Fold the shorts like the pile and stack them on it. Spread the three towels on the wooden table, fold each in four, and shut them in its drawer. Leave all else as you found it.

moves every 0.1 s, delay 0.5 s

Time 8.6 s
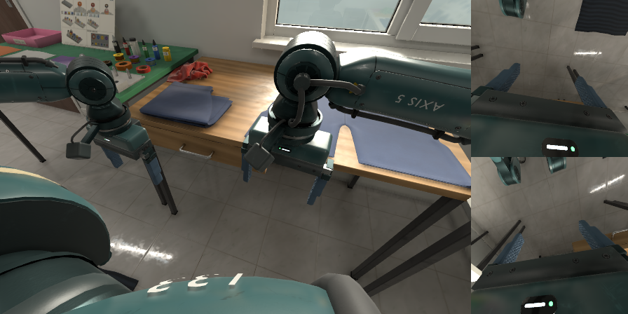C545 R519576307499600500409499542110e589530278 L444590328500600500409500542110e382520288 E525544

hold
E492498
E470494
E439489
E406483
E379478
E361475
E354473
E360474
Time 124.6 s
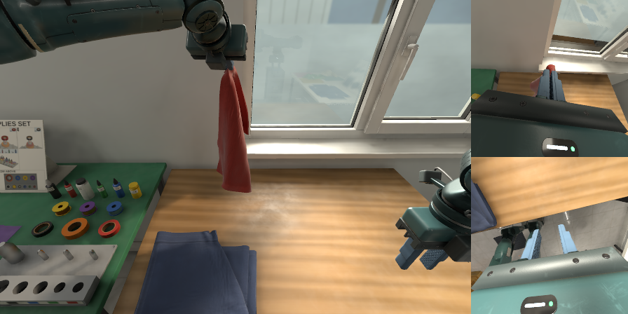C535 R583595300500600500600500500036e634546245 L496526385516554583598500480003e425505298 E500534

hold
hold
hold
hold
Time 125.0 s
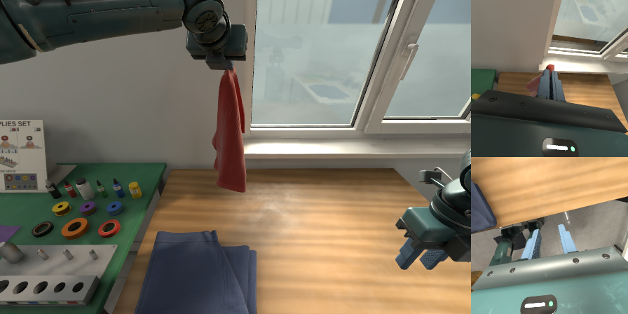C535 R583595300500600500600500500036e634546245 L496526385516554583598500480003e425505298 E500534

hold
B499497500
B499494500
B500491500
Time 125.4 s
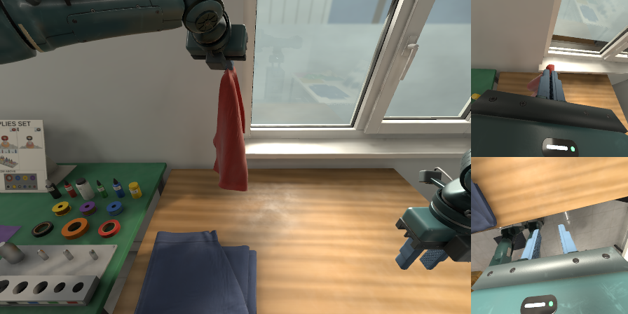C535 R583595300500600500600500500036e634546245 L496526385516554583598500480003e425505298 E500534

B500488500
B500484500
B500482500
B500479501
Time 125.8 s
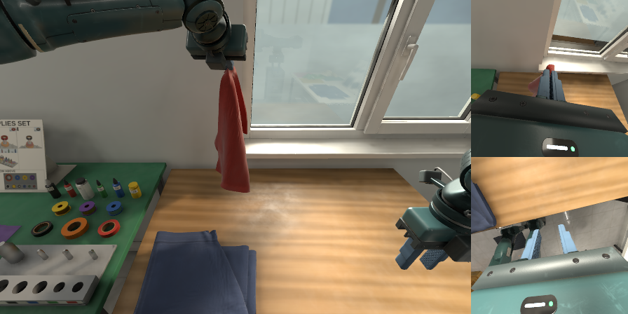C535 R583595300500600500600500500036e634546245 L496526385516554583598500480003e425505298 E500534

B500477501
B500474500
B500472500
B500470500
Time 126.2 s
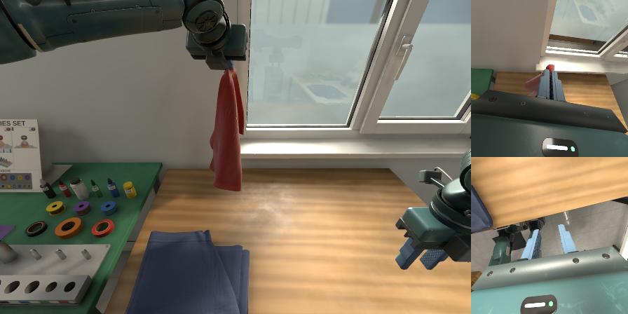C535 R583595300500600500600500500036e633546245 L496526385516554583598500480003e424505298 E500534

B500469501
B500467501
B500465500
B500463500
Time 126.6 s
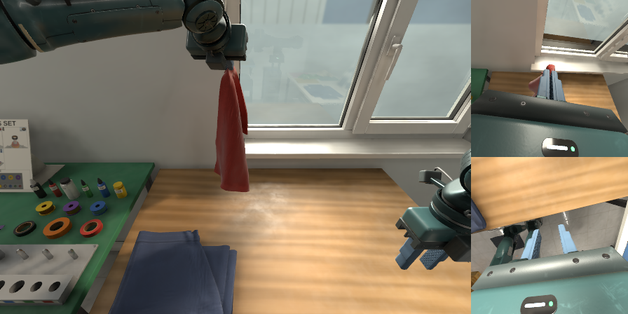C535 R583595300500600500600500500036e633546245 L496526385516554583598500480003e424505298 E500534

B500463501
B500462501
B500462500
B499462500
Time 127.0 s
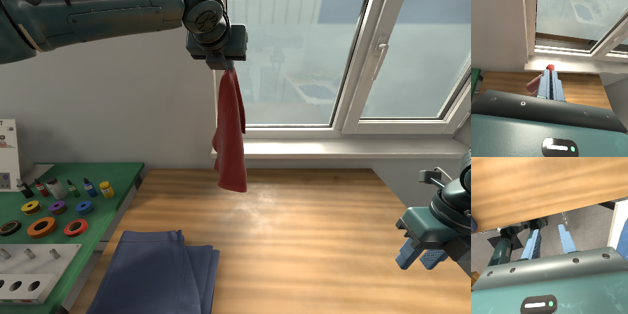C535 R583595300500600500600500500036e632546245 L496526385516554583598500480003e423505298 E500534

B499462501
B500461501
B500462500
B500463500
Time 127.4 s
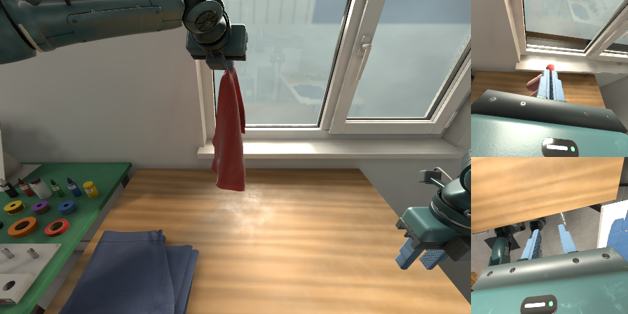C535 R583595300500600500600500500036e634546245 L496526385516554583598500480003e425505298 E500534

B500464501
B500465501
B500467500
B500469500
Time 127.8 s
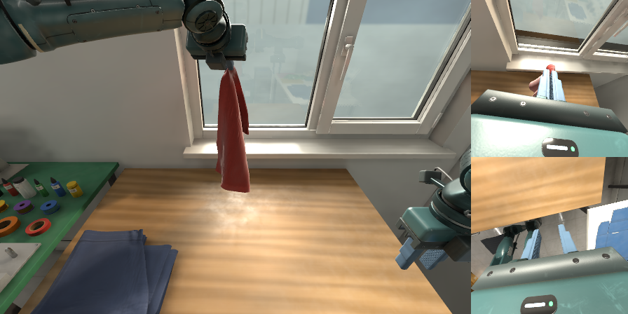C535 R583595300500600500600500500036e632546245 L496526385516554583598500480003e423505298 E500534

B500471501
B500473501
B500475500
B500477500
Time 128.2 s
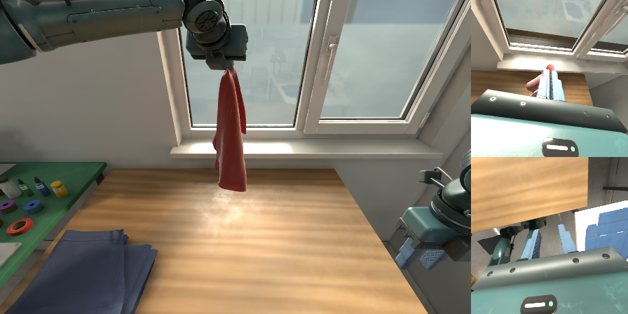C535 R583595300500600500600500500036e632546245 L496526385516554583598500480003e423505298 E500534

B500480500
B500483500
B500486500
B500489500
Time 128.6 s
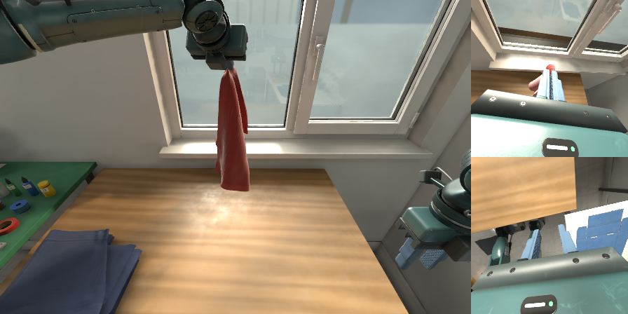C535 R583595300500600500600500500036e633546245 L496526385516554583598500480003e424505298 E500534

B500492500
B500494500
hold
hold
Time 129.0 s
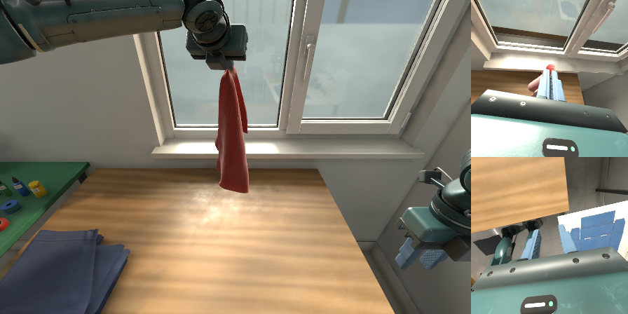C535 R583595300500600500600500500036e633546245 L496526385516554583598500480003e424505298 E500534

hold
hold
hold
R497499505501497502500 L500500497
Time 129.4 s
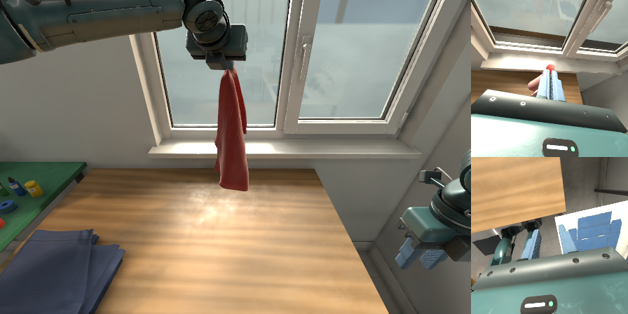C535 R583595300500600500600500500036e634546245 L496526385516554583598500480003e425505298 E500534

R493497510502493505500 L498500494
R490496514503490507500 L496499493
R489496517503488508500 L496499491500501500500
R488496518503487508500 L497500490
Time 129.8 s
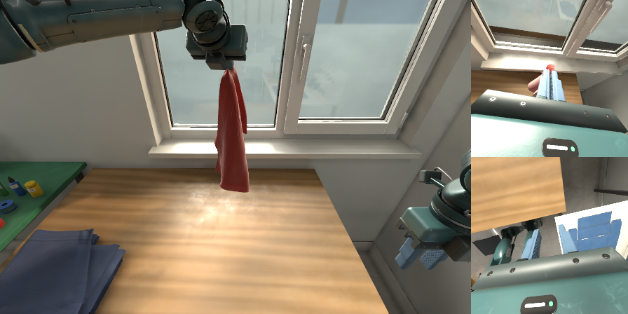C535 R583595300500600500600500500036e634546245 L496526385516554583598500480003e425505298 E500534

R487496517503487508500 L497500490
R486495516503487509500 L497500490
R486495516504487509500 L496499491
R486496516504487508500 L496499491500501500500
